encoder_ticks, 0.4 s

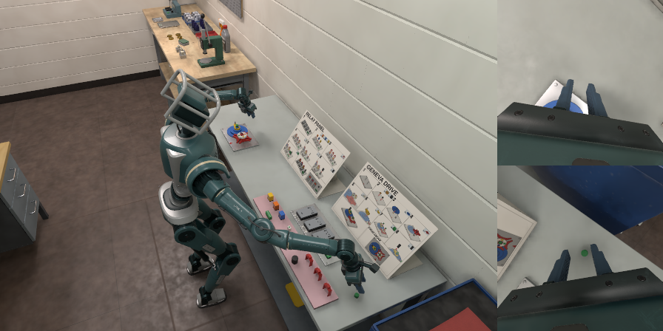R joints 58 66 -34 36 -121 68 5, 475 -764 86, 34 -30 -89, -66 -75 0, 40. L joints 66 71 -64 94 -116 77 49, 526 468 103, 37 19 -91, 45 -89 -1, 26. Torso joints 392. Base. Camera -159 -1205 1270, 28 70 -66, 93 -37 -1
2706,2795,1663,2458,674,2816,2103,40,2800,2854,1315,3114,726,2925,2606,26,392,0,0,2048

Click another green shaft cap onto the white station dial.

2632,2774,1667,2430,707,2740,2097,30,2800,2854,1315,3114,726,2925,2606,26,392,0,0,2048
